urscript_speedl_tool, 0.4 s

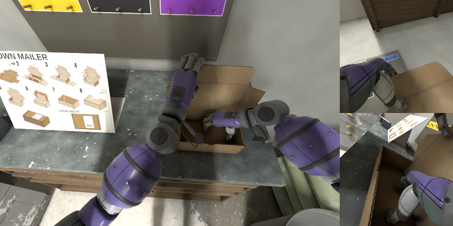R 185 541 291, 0 100 1, -88 -1 48, 66, tips 16 6 124, 21 88 125, 4 87 125, -13 90 122. L 84 309 364, 43 32 84, -2 94 -34, 74, tips 15 -2 124, 21 -91 125, 4 -91 125, -13 -92 121. Base. Head -2 54. Camera 558, 0 81 58, 100 0 0

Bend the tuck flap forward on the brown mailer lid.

speedl(in_tool([0.000, 0.000, 0.000, 0.00, 0.00, 0.00]), a=5) # right
rq_move(74) # right
set_thumb([0.000, 0.000, 0.000]) # right
set_index([0.000, 0.000, 0.000]) # right
set_middle([0.000, 0.000, 0.000]) # right
set_ring([0.000, 0.000, 0.000]) # right
speedl(in_tool([-0.005, 0.036, 0.016, 0.02, 0.00, 0.01]), a=5) # left
rq_move(78) # left
set_thumb([0.000, -0.006, 0.000]) # left
set_index([0.000, 0.005, 0.000]) # left
set_middle([0.000, 0.005, 0.000]) # left
set_ring([0.000, 0.005, 0.000]) # left
set_base([0.000, 0.000, 0.000])
set_head([0.00, 0.00])
